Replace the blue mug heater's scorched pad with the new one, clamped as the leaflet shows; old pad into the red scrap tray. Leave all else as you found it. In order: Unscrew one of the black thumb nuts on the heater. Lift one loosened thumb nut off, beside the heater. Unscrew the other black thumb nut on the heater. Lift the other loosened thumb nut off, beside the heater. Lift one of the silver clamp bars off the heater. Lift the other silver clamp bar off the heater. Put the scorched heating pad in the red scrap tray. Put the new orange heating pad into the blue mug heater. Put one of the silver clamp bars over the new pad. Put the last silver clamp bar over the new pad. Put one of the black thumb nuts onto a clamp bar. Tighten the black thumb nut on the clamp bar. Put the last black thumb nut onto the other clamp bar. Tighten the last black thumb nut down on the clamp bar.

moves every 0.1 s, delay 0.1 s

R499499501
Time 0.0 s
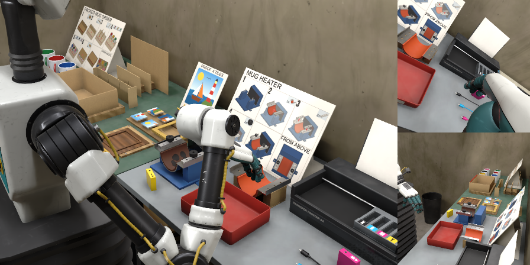C528 R520667506500600501586500551096t515488623i521606624m504606625r487607622l472604602e492676440

R499495501
R499488501e500489497
R499479501e499480497
R498473501e498474497
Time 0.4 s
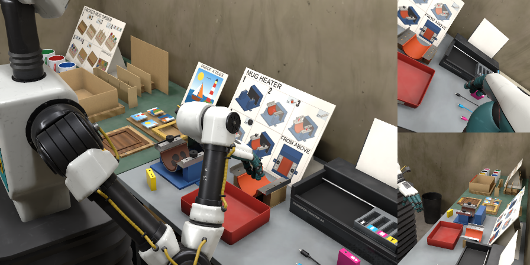C528 R521664506500600501586500551096t515488623i521606624m504606625r487607622l472604602e493675441

R498474501e499475498
R498477501e498477497
R499484501e495480494
R499493501e495489494
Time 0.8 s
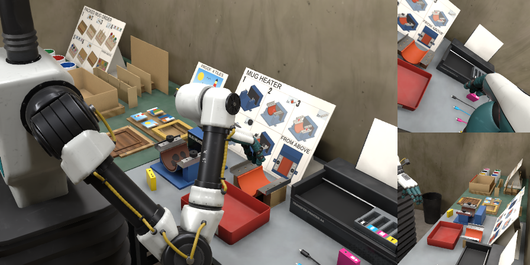C528 R520654506500600501586500551096t515488623i521606624m504606625r487607622l472604602e493665441

hold
hold
hold
hold
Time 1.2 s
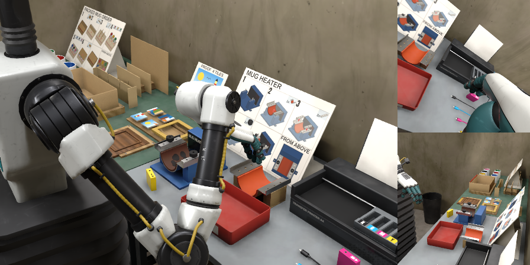C528 R520654506500600501586500551096t515488623i521606624m504606625r487607622l472604602e491663440

hold
B500502501
B500508504
B501516508
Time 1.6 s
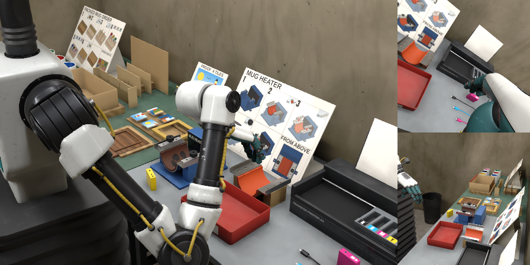C528 R520654506500600501586500551096t515488623i521606624m504606625r487607622l472604602e491663441

B501524513
B501532517
B502539520
R499498502 B502546524
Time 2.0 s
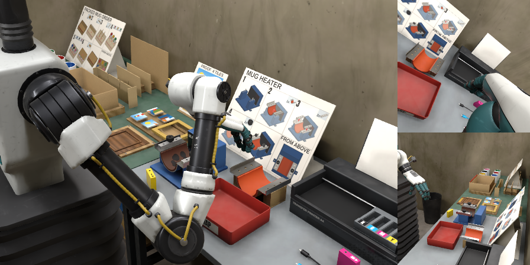C528 R514654521500600501584500555096t515488623i521606624m504606625r487607622l472604602e488664453

B502553527
B501558530
B501561532
B502566534
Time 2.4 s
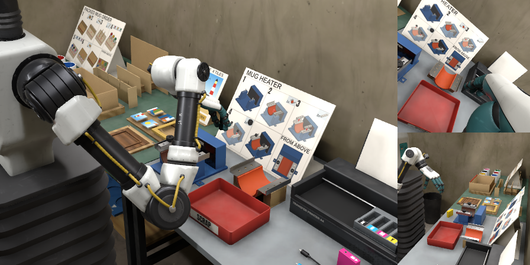C528 R500654550500600501579500562096t515488623i521606624m504606625r487607622l472604602e481663478

B502567535
B501569536
B501570537
B502570536
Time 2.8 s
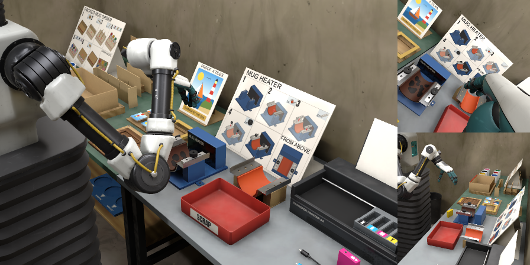C528 R479654584500600500572500570096t515488623i521606624m504606625r487607622l472604602e468663509

B502568535
B501567535
B501563533
B502558530
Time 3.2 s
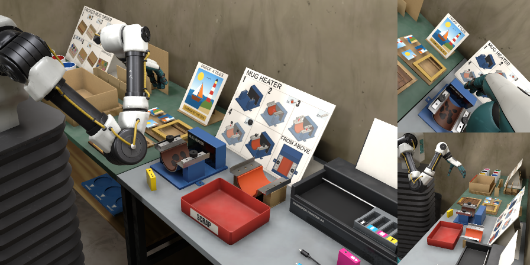C528 R454654616500600500564500577096t515488623i521606624m504606625r487607622l472604602e451663540

B502554528
B501547525
B501542522
B501535518
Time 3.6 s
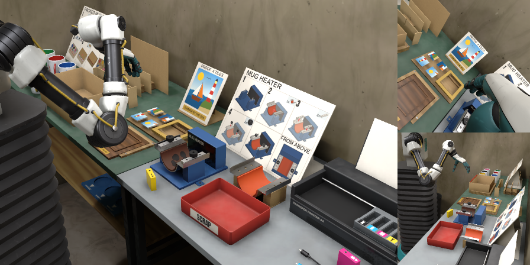C528 R433654638500600500558500582096t515488623i521606624m504606625r487607622l472604602e436663563

B501527514
B501519510
B501511506
hold
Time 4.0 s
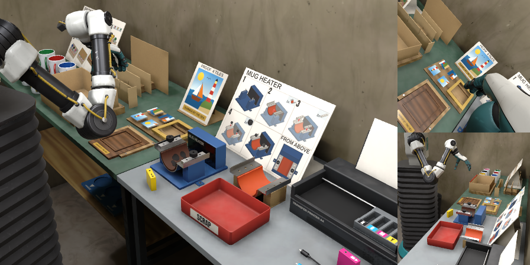C528 R422654648500600500554500584096t515488623i521606624m504606625r487607622l472604602e427663574

hold
hold
hold
hold
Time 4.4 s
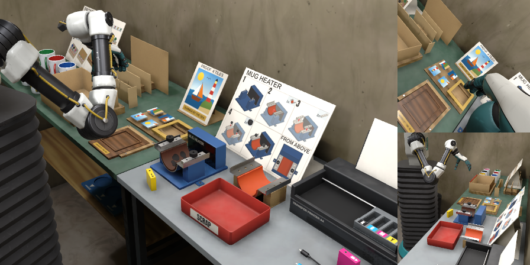C528 R423654647499600501554500584096t515488623i521606624m504606625r487607622l472604602e426663575

hold
hold
hold
hold
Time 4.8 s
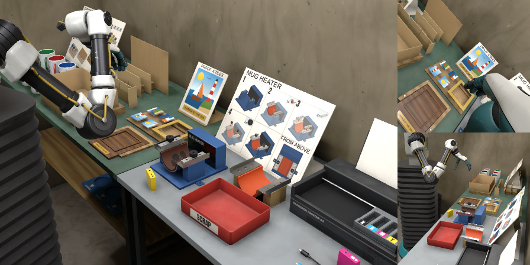C528 R422654648500600500554500584096t515488623i521606624m504606625r487607622l472604602e426663576

hold
Ri501500500r500495501
Rm501500500r500472499l501485506
Ri502500500m502500500r501440477l505454502
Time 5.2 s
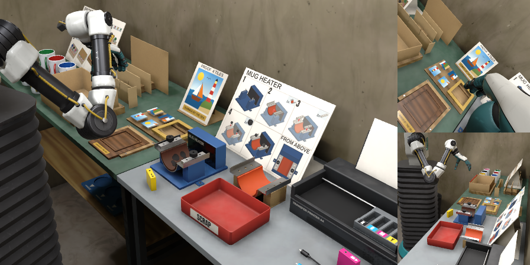C528 R423654648500600500554500584096t515488623i522605624m504606625r487604622l472604602e426663576

Rr502441452l507437478
Rr505466447l506452454
Rr503492467l504481457
Rr500499492
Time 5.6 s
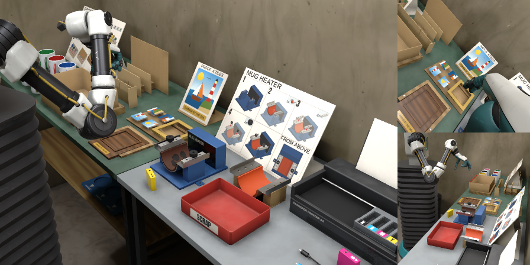C528 R423654648500600501554500584096t515488623i523606624m506606625r490540572l478537573e426663576

Rr500500498l501500496
Rr499500498l501500498
R497499501
R496499502501499501500
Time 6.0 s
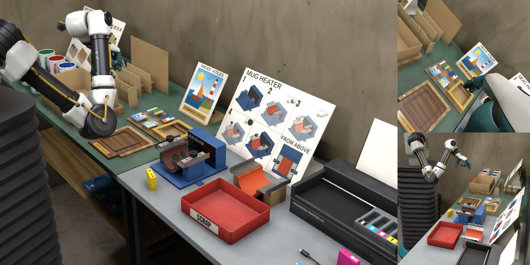C528 R423654648500600501554500584096t515488623i523606624m506606625r490540567l479538561e426663576

R495499503502499502500
R494500504503499503500
R491500505504498504500
R489500506505498506500
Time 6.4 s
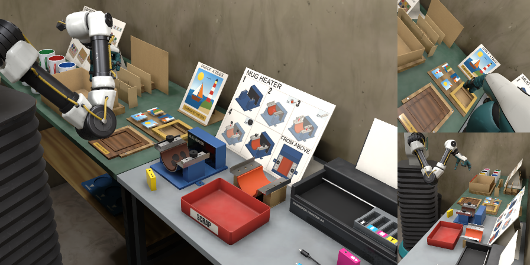C528 R421654649496600504553499585096t515488623i523606624m506606625r490540566l479539560e426663575

R488500507506498507500
R486500508507498509500
R483499508508497511500
R481498508509497512500
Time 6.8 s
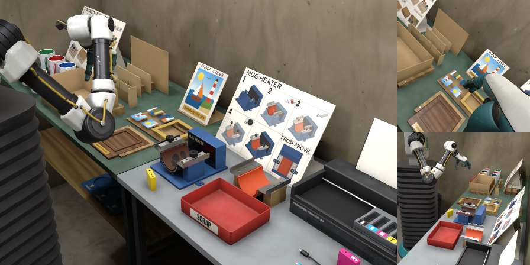C528 R416654652485598512550497586096t515488623i523606624m506606625r490540566l479539560e425664573

R480496508510498514500
R478494508510498517500
R477491507510499519500
R476489507510499521500
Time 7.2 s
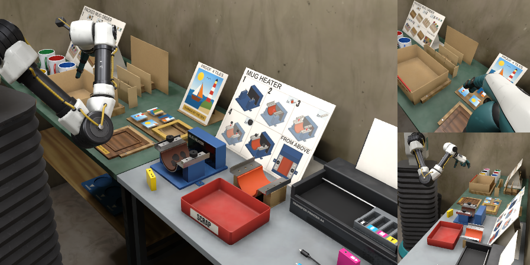C528 R407653656464590524548496587096t515488623i523606624m506606625r490540566l479539560e424665567

R476486506511500524500
R477482505511501527500
R479478503510502529500
R483475502510503532500
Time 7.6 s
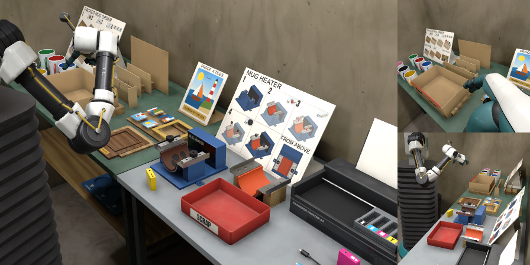C528 R397646658437569536550500587096t515488623i523606624m506606625r490540566l479539560e423665561

R488472502510504534500
R494469501509505537500
R501466501508506539500
R510466500507507541500
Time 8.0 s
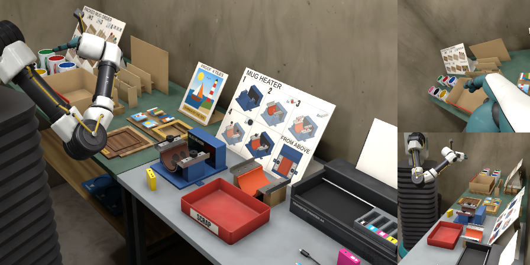C528 R392633659416527547552514585096t515488623i523606624m506606625r490540566l479539560e422664553

R519467500506509542500
R529470500505511544500
R539474499505512546500
R548480498504514546500
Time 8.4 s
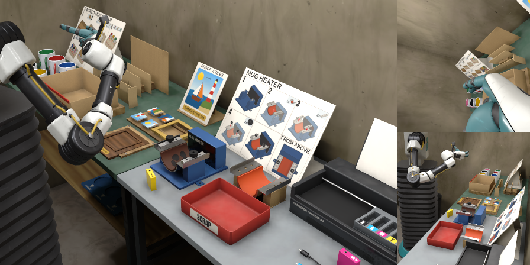C528 R402618659423473558547538580096t515488623i523606624m506606625r490540566l479539560e422662544

R556488497503515547500
R562495494503516549500
R565500491503516554500
R560502488504513557500
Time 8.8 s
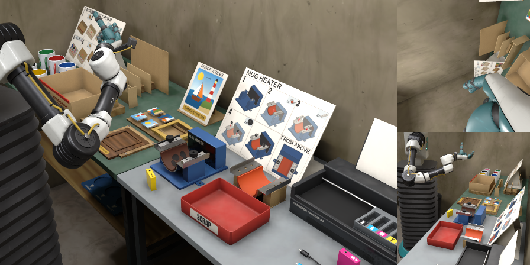C528 R428612656471432568529561574096t515488623i523606624m506606625r490540566l479539560e421659536

R552506487506510558500
R544510487508509556500
R538514488509508554500
R531515489510507552500
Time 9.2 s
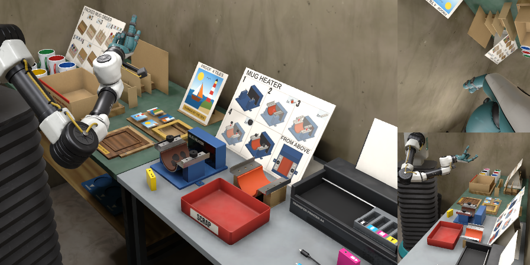C528 R452616650538430561488562578096t515488623i523606624m506606625r490540566l479539560e421655530

R524516491510505550500e501496495
R519516493511505547500e502495497
R517518493512506546500e502497499
R523524492512510547500e501500501
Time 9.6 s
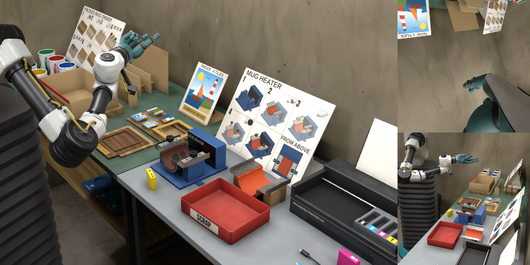C528 R464624645580465549461531587096t515488623i523606624m506606625r490540566l479539560e421653527

R531532491512514548500e501504506
R537540490511518547500
R536544489509519545500
R529545489508519542500
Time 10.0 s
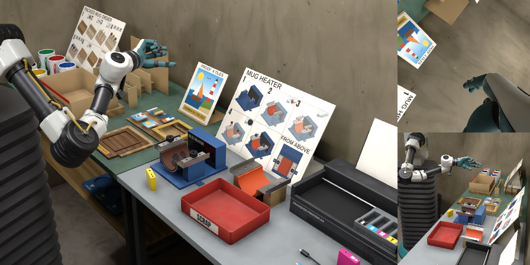C528 R478641640594518529472492596096t515488623i523606624m506606625r490540566l479539560e422654529

R521544490507519540500
R514543491507519538500
R507540493506518536500
R502536494505516533500
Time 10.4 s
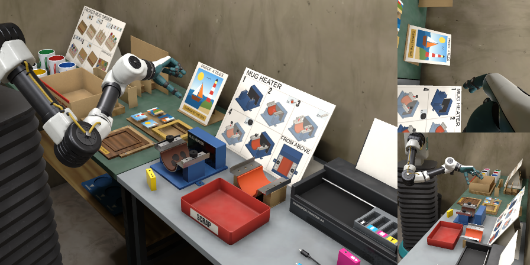C528 R486661635575565511508475597096t515488623i523606624m506606625r490540566l479539560e422657535

R497533496504515531500
R494530497503514528500
R491526498502512526500
R490522499502511523500
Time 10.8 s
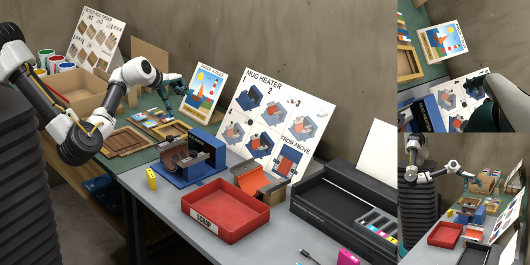C528 R483676632543590503537480590096t515488623i523606624m506606625r490540566l479539560e422660540

R490518500501510521500
R490515500501509518500
R490512500501507516500
R490510501500506513500
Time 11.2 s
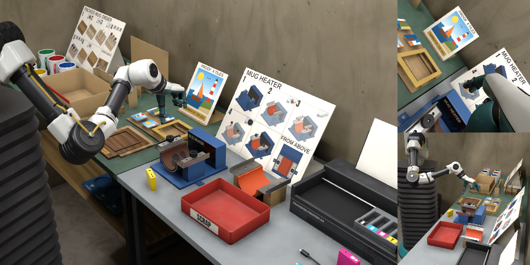C528 R478684632516599501553491584096t515488623i523606624m506606625r490540566l479539560e422661543

R492507501500505510500
R493505501500504508500
R495502501500502506500
R497500501
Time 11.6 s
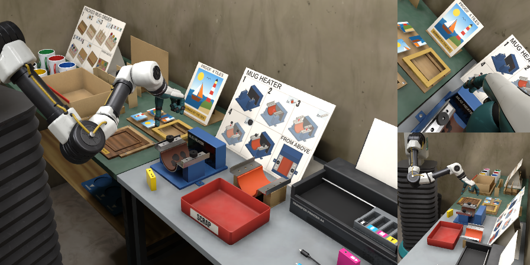C528 R475688632501600500560499580096t515488623i523606624m506606625r490540566l479539560e422661544

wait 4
R498498501
R497497501
hold
hold
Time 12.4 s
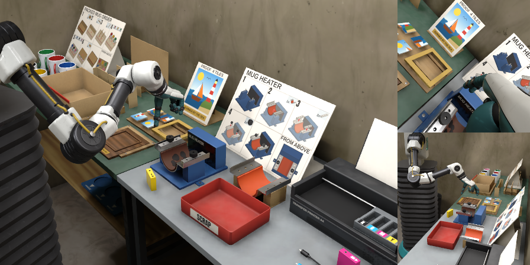C528 R474687632500600500560500580096t515488623i523606624m506606625r490540566l479539560e423661545

hold
R500504501500508500500t500506501i500490501m500493500
R500508501500516500500t500512501i500485501m500488500
R500511501500521500500t500513501i501486500m500488500
